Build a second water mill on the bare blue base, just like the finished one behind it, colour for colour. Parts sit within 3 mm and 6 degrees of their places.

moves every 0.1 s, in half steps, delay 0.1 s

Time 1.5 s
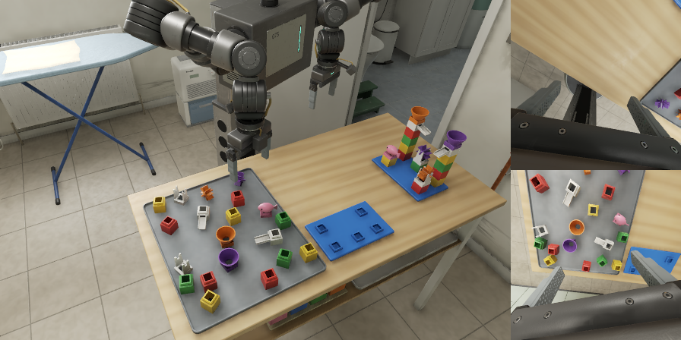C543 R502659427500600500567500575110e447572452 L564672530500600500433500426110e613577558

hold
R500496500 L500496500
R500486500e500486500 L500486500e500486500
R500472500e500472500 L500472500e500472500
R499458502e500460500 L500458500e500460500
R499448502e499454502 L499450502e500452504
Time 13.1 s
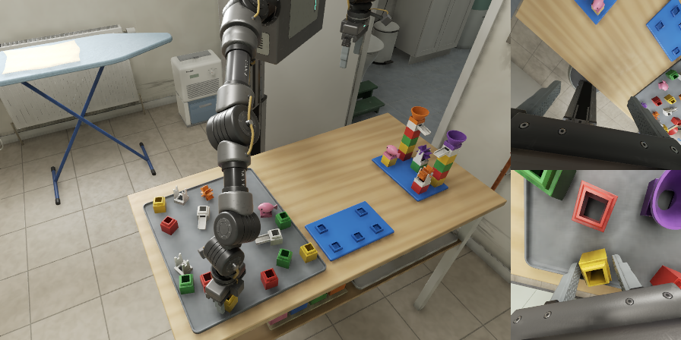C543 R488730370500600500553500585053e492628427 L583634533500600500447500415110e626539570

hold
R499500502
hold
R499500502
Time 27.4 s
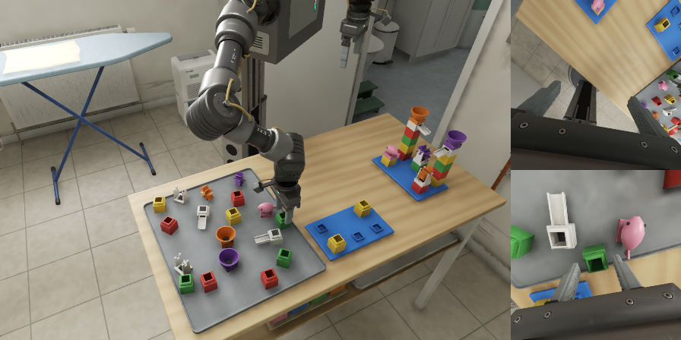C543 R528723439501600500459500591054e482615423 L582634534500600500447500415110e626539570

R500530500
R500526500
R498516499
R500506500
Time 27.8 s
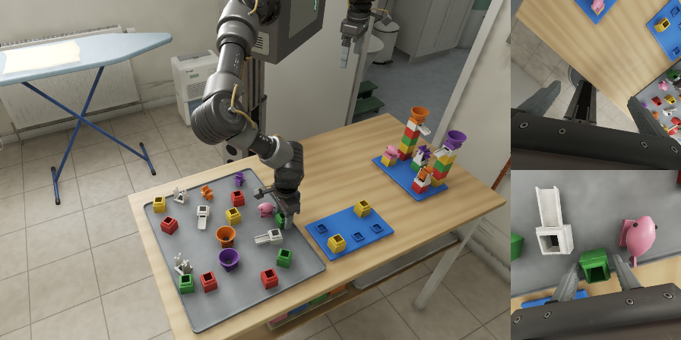C543 R528729439500600500459500591054e484619424 L582634533500600500447500415110e626539570

hold
R501500503500500500475
hold
R500500500
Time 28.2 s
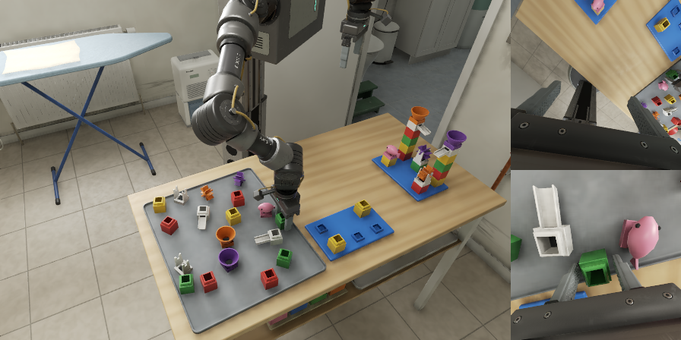C543 R528730439500600500459500591054e484619424 L582634533500600500447500415110e626539570

hold
hold
hold
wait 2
R502482501500500500490e503486495
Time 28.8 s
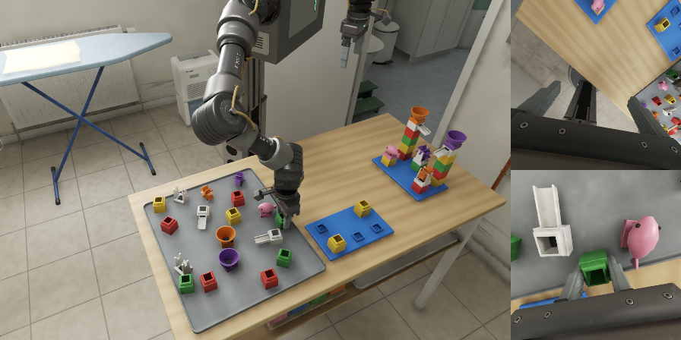C543 R528730439500600500459500591037e484619424 L582634533500600500447500415110e626539570

R504464502
R515450501
R530448503
R557458506
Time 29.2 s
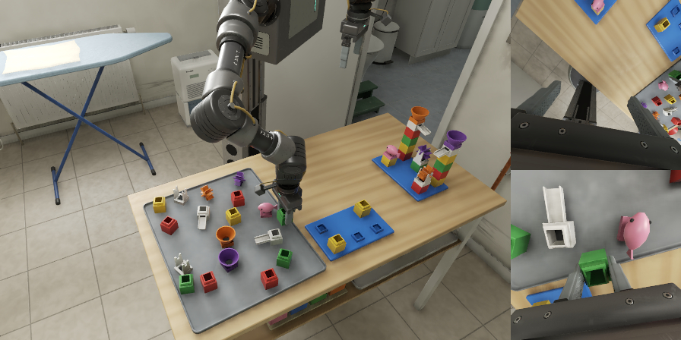C543 R530723439501600500459500591037e484616423 L582634533500600500447500415110e626539570

R584472505501498503500
R606482500
R617488492500496500500
R621492483500496500500
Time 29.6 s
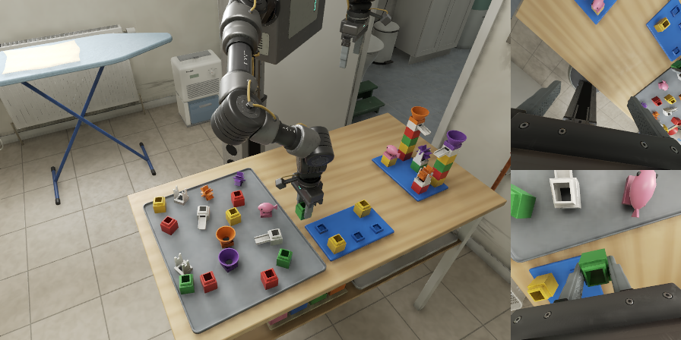C543 R547718440500600501458499591037e495616422 L582634533500600500447500415110e626539570

R617496474500496500500e605504513
R615500464498496499500
R609506457
R600510455498498499500
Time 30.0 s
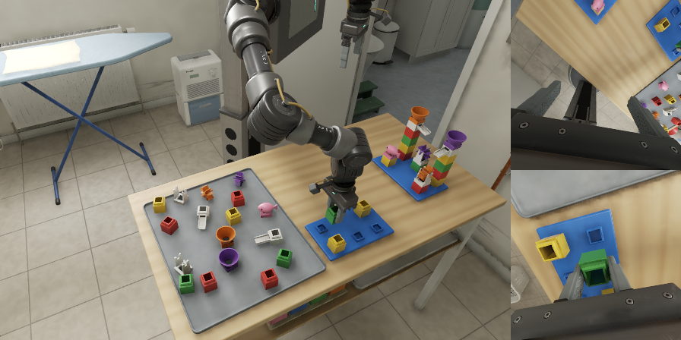C543 R570717434500600501456499590037e516618425 L582634534500600500447500415110e626539570

R584512454
R560514463498498499500
R537514474
R518510486
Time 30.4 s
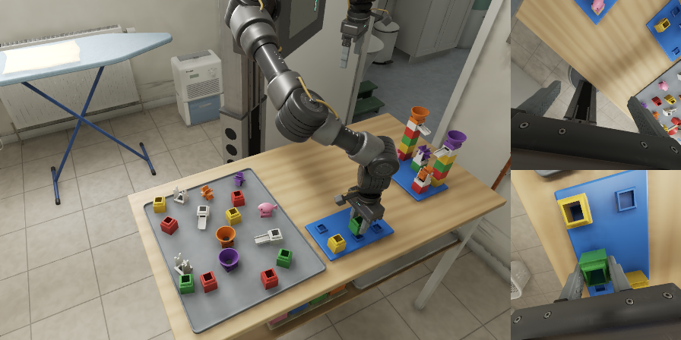C543 R584720427500600501455499589037e532620430 L583635533500600500447500415110e626539570

hold
hold
hold
hold
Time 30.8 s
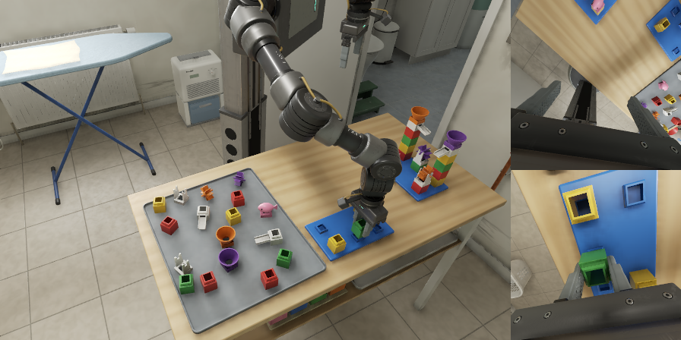C543 R587721425500600500455500589037e535620432 L582634533500600500447500415110e626539570

R499514502
R499528502
R499532502
R500526500
R500522500500500500500
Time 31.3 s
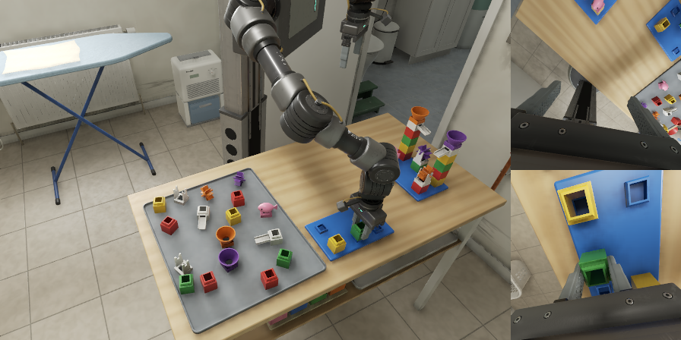C543 R587725425500600500455500589037e536623433 L582634533500600500447500415110e626539570

R500518500
R499518502
R499518502
R500516500
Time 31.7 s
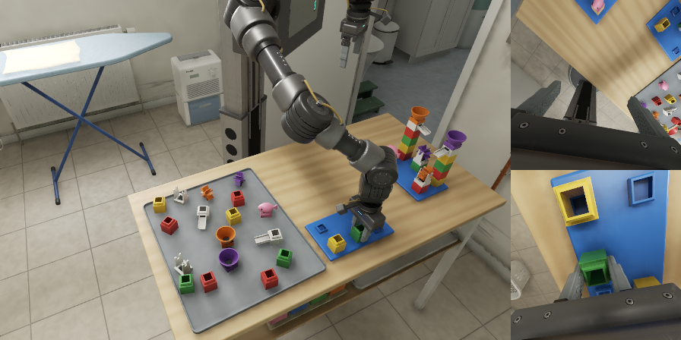C543 R587728425500600500455500589037e537625435 L582634534500600500447500415110e626539570

hold
hold
R498508499
R498502499500500500513
R498500499
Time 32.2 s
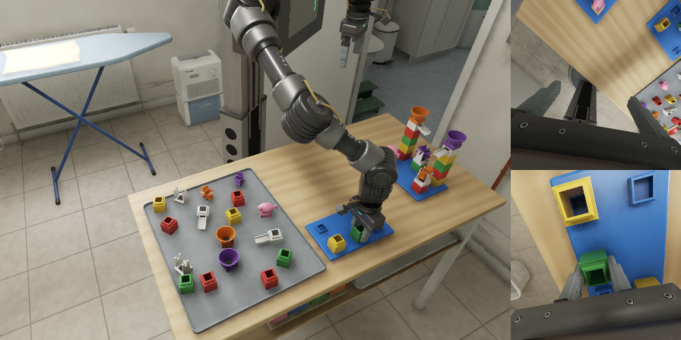C543 R587728425500600500455500589037e537625435 L582634534500600500447500415110e626539570

hold
R499498502
R499494502
R499478502
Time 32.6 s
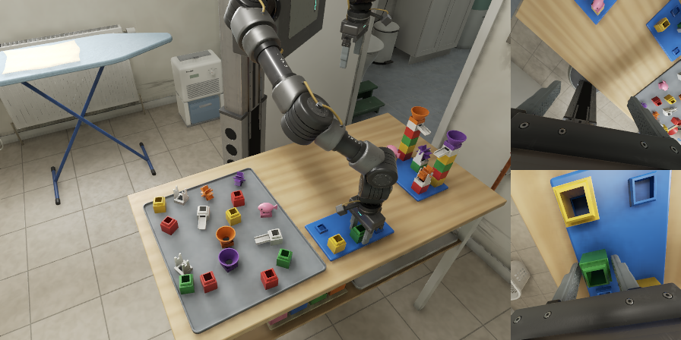C543 R587728425500600500455500589050e536625434 L582634533500600500447500415110e626539570

R498460499
R489444495e477460473
R474438490
R444450482
